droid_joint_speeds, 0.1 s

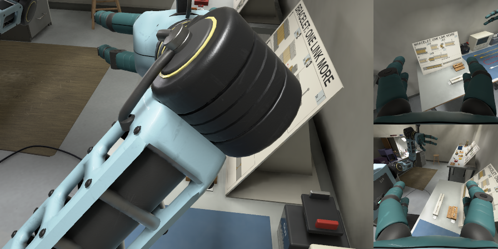R joints 82 44 -36 75 -42 92 -134, 481 -152 367, -12 96 -25, 99 12 -2, 112, tips 19 -66 131, 19 66 131, -19 66 131, -19 -66 131. L joints 16 75 50 126 105 -80 94, 386 309 393, 84 -46 -30, -51 -85 -15, 112, tips 19 66 131, 19 -66 131, -19 -66 131, -19 66 131. Torso joints 592. Base. Camera 461 -543 527, 11 79 -60, 99 -11 3

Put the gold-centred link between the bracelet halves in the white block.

[-0.10, 0.00, -0.07, 0.14, -0.16, -0.14, -0.08, 0.03, 0.000, 0.070, 0.000, 0.000, -0.070, 0.000, 0.000, -0.070, 0.000, 0.000, 0.070, 0.000, 0.00, 0.00, 0.01, 0.00, 0.00, -0.01, 0.00, 0.00, 0.000, 0.000, 0.000, 0.000, 0.000, 0.000, 0.000, 0.000, 0.000, 0.000, 0.000, 0.000, 0.000, 0.000, 0.000, 0.00]
